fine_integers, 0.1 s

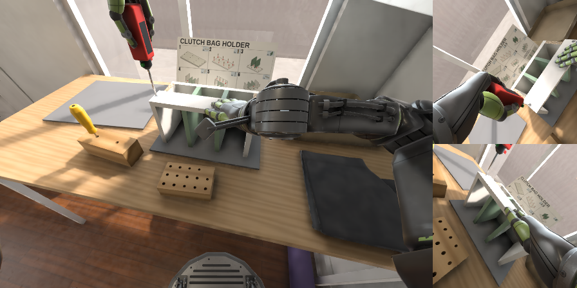R 411 -29 154, 20 6 -98, 93 30 21, 30, tips 56 104 74, 27 143 97, 4 154 101, -18 145 97, -40 123 85. L 552 191 346, 4 6 -100, -81 59 1, 33, tips 30 -23 124, 19 -74 126, 3 -68 125, -12 -62 120, -28 -87 110. Base. Head 0 47. Camera 98 0 455, 68 0 -73, 0 -100 0
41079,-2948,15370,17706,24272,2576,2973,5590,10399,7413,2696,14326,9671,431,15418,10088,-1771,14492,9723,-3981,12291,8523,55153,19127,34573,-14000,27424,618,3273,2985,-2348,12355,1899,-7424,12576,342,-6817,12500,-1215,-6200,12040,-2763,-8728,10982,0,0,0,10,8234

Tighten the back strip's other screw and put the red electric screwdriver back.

40722,-3079,13786,18040,24828,1450,1495,5582,10405,7408,2714,14162,9838,614,12491,12420,-1769,14300,9961,-3980,12301,8510,55297,19182,34227,-14020,27433,641,1401,2577,-5343,11353,1988,-5231,12073,383,-6164,12269,-1217,-6172,12032,-2793,-8809,10953,-10,17,-2,-15,8220
